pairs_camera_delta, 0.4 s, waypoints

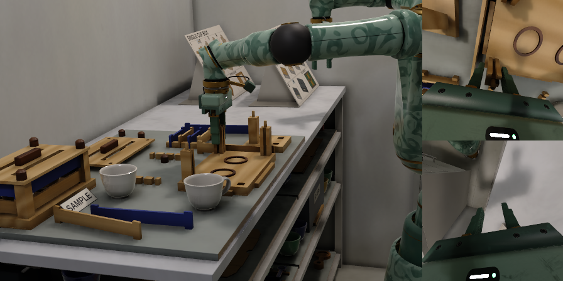R 361 -247 2099, 5 96 26, -98 10 -19, 40. L 19 -8 1667, 4 96 26, -32 26 -91, 36. Base. Camera 500, -5 -96 -26

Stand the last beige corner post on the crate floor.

R: position x=+0 y=+0 z=+0 | L: position x=-1 y=-5 z=-1 rotation rx=+0.0 ry=+0.0 rz=-0.1
